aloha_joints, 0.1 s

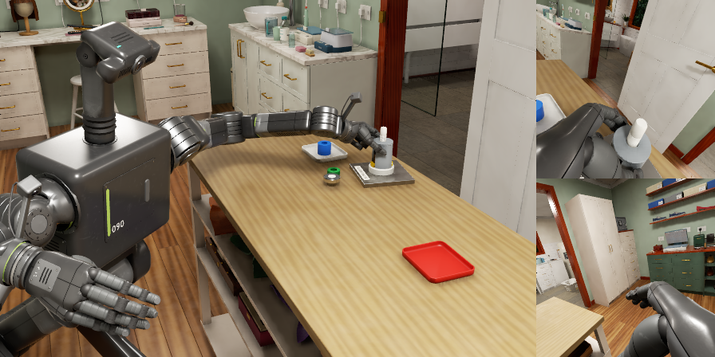R joints 17 52 43 142 -105 83 -111, 390 -303 227, 50 65 -58, 87 -42 28, 96, tips 15 -12 123, 21 106 124, 4 106 125, -13 107 122, -28 104 102. L joints 144 109 -125 106 24 -76 132, 402 716 91, 73 30 -62, 37 -93 0, 52, tips 15 -13 124, 23 -80 125, 6 -80 125, -10 -40 64, -21 -39 58. Torso joints 195. Base. Camera 888 -785 699, -46 79 -41, 87 49 -2
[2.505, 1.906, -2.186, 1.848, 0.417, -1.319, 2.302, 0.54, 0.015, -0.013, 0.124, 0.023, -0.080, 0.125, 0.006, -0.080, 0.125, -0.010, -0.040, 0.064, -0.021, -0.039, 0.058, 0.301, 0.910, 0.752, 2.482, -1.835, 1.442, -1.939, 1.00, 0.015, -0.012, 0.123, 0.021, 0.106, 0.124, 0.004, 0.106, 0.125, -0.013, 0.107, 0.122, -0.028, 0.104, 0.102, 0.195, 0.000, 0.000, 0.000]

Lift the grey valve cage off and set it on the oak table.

[2.505, 1.905, -2.175, 1.849, 0.423, -1.325, 2.292, 0.38, 0.016, -0.024, 0.123, 0.023, -0.073, 0.124, 0.006, -0.074, 0.124, -0.010, -0.040, 0.061, -0.020, -0.039, 0.056, 0.300, 0.909, 0.752, 2.481, -1.835, 1.442, -1.939, 1.00, 0.015, -0.012, 0.123, 0.021, 0.106, 0.124, 0.004, 0.106, 0.125, -0.013, 0.107, 0.122, -0.028, 0.104, 0.102, 0.195, 0.000, 0.000, 0.000]
